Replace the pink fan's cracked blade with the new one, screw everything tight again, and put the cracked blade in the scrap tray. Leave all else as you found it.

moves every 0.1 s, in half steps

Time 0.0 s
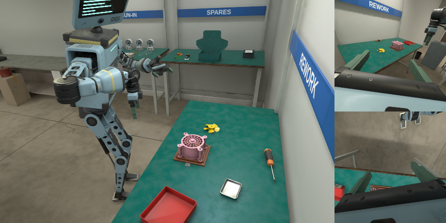C529 R449641510501600500500500600110e390582459 L488632628539507408408511462110e406637725

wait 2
L502500501
L507500502503498497500
L511502503505496494500
L514502504506494492500
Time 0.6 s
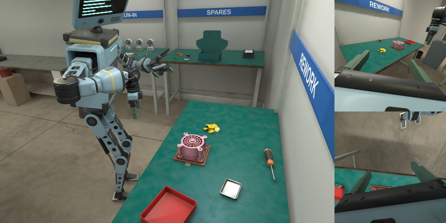C529 R449641510501600500500500600110e390582459 L490632628540508409409513461110e407637725

L518502505508492491500
L523500506509490489500
L528498508509490487500
L531496512510490484500
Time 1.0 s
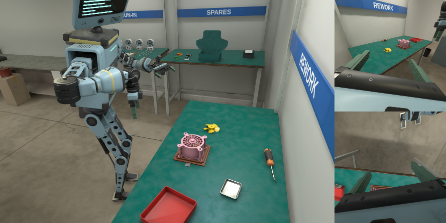C529 R449641510501600500500500600110e390582459 L494632630547510412413523456110e409636725

L533494513511488482500e514488506
L536492514512486478500e515484508
L538486516513486475500e517484507
L536480516515486473500e517484507
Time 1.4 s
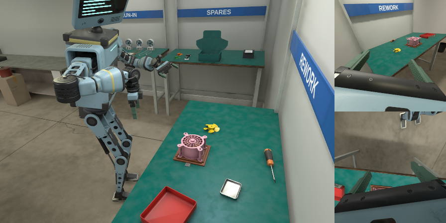C529 R449641510501600500500500600110e390581459 L502630632557509418423540451110e412633726

L536474516514486471500e517484507
L536468514513486467500e519482507
L534464515514488462500e519480507
L529458514515490460500e519480507
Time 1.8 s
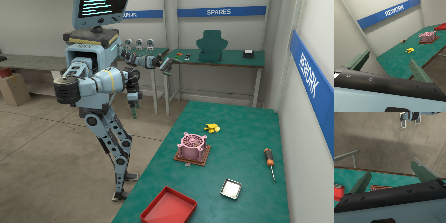C529 R449641510501600500500500600110e390582459 L510623636566502425441563450110e416629728

L522454512514492458500e519478507
L517450507514494456500
L509446503515498454500
L502446499516502451500e520472511
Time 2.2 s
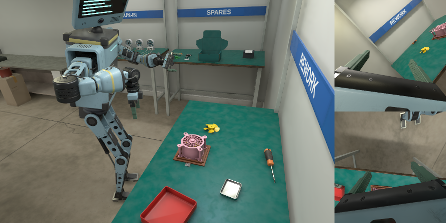C529 R449641510501600500500500600110e390581459 L514612637567488427467583456110e420624729

Re500506500 L494446495516504451500e517472509
L484450488518508450500e517472509
Re500492500 L477452486520512448500e517468509
L469468482523514451500e516470510
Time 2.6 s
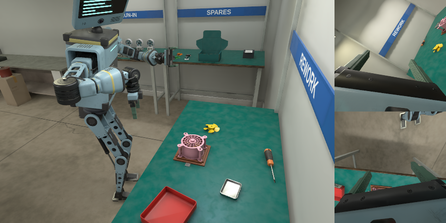C529 R449641510501600500500500600110e390583459 L511602635556475421498595469110e424618731

Re500496500 L463474480525518453500e513468509
L456488480528522454500e511468509
L452500481532524455500e511466509
L453518483535524458500e509468510
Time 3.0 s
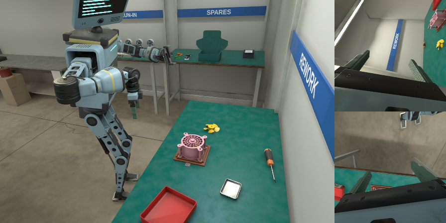C529 R449641510501600500500500600110e390582459 L502599631534477409529595486110e426612733

L453528489538526459500e509468510
L455540497541528464500e507468510
L459552504544526468500e507468508
L464562513548526471500e505468509
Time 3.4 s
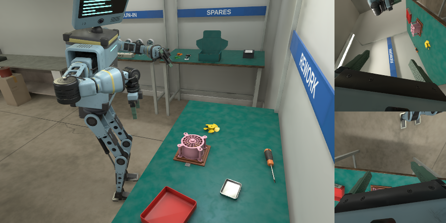C529 R449641510501600500500500600110e390582459 L492607630512499401553585505110e428605735

L472570525549524475500e505468509
Re500502500 L480576537552522478500e502470508
L485576548552520480500e500470508
L493574559555516481500e500470508
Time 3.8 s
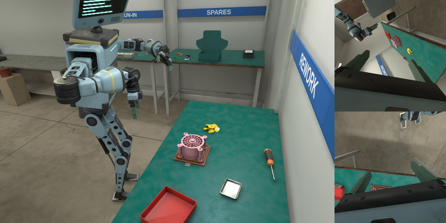C529 R449641510501600500500500600110e390582459 L487622638498535406569568524110e428598737

Re500502500 L500574569556512485500
L507568577555510487500
L511560584553508488500
L513554590553504490500
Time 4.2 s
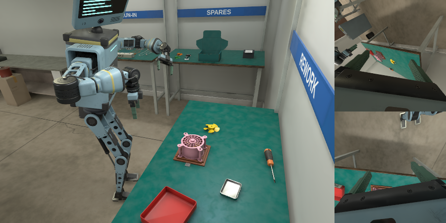C529 R449641510501600500500500600110e390582459 L488637654497569427578547542110e428593739

L517544595551500491500
L517536597550498491500
L517528597548498494500
L518520593544496495500
